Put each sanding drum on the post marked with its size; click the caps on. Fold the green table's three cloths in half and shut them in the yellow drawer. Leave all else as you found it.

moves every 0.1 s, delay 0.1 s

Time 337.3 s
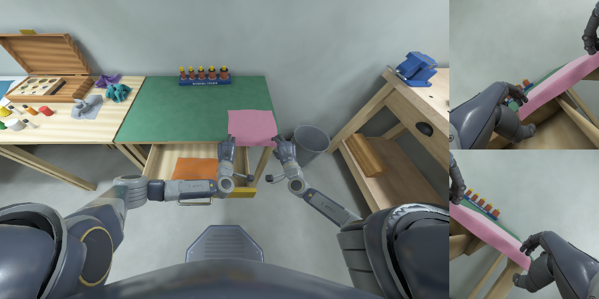C556 R564651358494566575495425566045t515518625i524577625m507577625r490540566l479539560e612610242 L512651358507566574494575434045t515483624i524423625m507423625r490460566l479461560e430618292 E500556

R500502507 L499503507m499501500
R500503506 L499503507i500502500
R500503504 L499503506
Rm499499501
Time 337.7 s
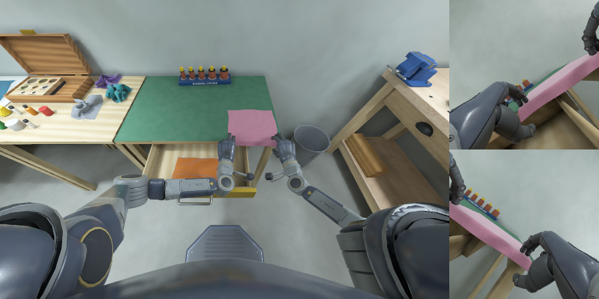C556 R564651360494566575495425566044t515518625i523576625m507576625r490540566l479539560e611611244 L512650360507566575494575434044t515483624i524424625m506424625r490460566l479461560e431618293 E500556

hold
Lm500500501
Ri501500500
hold
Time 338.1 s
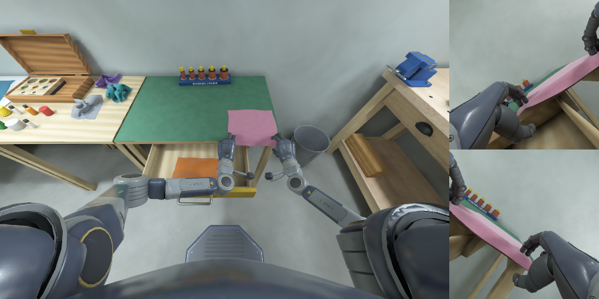C556 R564650360494566575495425566044t515518625i523576625m506576625r490540566l479539560e611611244 L512650360507566575494575434044t515483624i524424625m506424625r490460566l479461560e431618293 E500556

Li500500501m501500501
R500503502
Rt501512500
Lm500501500
Rt501512500
